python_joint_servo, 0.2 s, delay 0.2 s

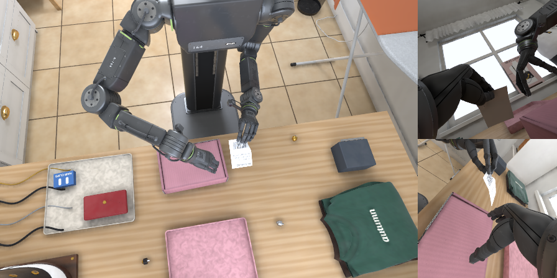R joints 56 43 -61 104 78 -70 -25, 488 -103 133, 1 -11 -99, 24 97 -10, 81, tips 13 -11 103, 18 89 104, 3 90 105, -11 90 102, -23 87 86. L joints -24 -3 -14 121 121 -15 -118, 434 44 163, 84 -44 -33, -36 2 -93, 0, tips 12 -33 104, 17 -41 105, 3 -42 105, -10 -38 102, -23 -40 92. Torso joints 730. Base. Camera 750 -141 1035, -36 8 -93, 16 99 2
right.servo_j([0.970, 0.747, -1.069, 1.808, 1.364, -1.213, -0.444])
right.gripper.move(0.081)
right.move_thumb(0.013, -0.011, 0.103)
right.move_index(0.018, 0.089, 0.104)
right.move_middle(0.003, 0.090, 0.105)
right.move_ring(-0.011, 0.090, 0.102)
right.move_little(-0.023, 0.087, 0.086)
left.servo_j([-0.425, -0.056, -0.243, 2.114, 2.107, -0.256, -2.064])
left.gripper.move(0.000)
left.move_thumb(0.012, -0.033, 0.104)
left.move_index(0.017, -0.041, 0.105)
left.move_middle(0.003, -0.042, 0.105)
left.move_ring(-0.010, -0.038, 0.102)
left.move_little(-0.023, -0.040, 0.092)
torso.move(0.730)
base.move(0.000, 0.000, 0.000)

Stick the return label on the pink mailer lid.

right.servo_j([0.971, 0.745, -1.070, 1.808, 1.362, -1.214, -0.441])
right.move_little(-0.024, 0.088, 0.086)
left.servo_j([-0.425, -0.056, -0.241, 2.115, 2.109, -0.257, -2.063])
left.gripper.move(0.001)
left.move_thumb(0.013, -0.045, 0.100)
left.move_index(0.017, -0.033, 0.102)
left.move_middle(0.004, -0.038, 0.103)
base.move(0.004, -0.098, 0.000)
